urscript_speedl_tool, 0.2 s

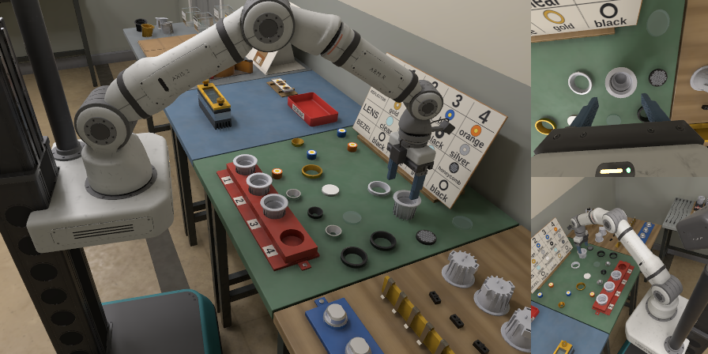R 338 630 860, 0 100 0, 39 0 -92, 78. Base. Camera 727, 0 58 82, 100 -1 0

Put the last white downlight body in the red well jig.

speedl(in_tool([0.051, 0.018, 0.048, 0.00, 0.00, 0.00]), a=5)
rq_move(75)
set_base([0.000, 0.000, 0.00])
